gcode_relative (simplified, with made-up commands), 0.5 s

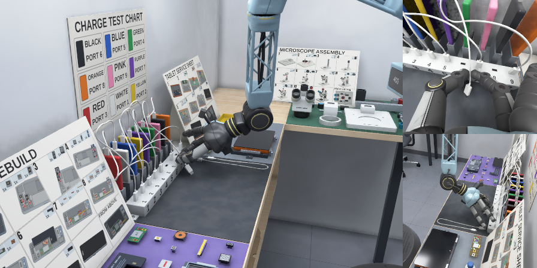R 784 -72 59, 83 -3 -56, -3 -100 0, 0, tips 0 -12 175, 30 123 158, 0 11 177, -30 125 157. Base. Camera 640 1054 574, 7 -93 -36, -100 -8 1

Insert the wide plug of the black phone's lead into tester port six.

G91 G1 X-0.5 Y0.4 Z0.4 A0.0 B0.0 C0.0 S22.9
M100 (thumb) 0.0 -15.8 1.6
M100 (middle) 0.0 15.5 1.9
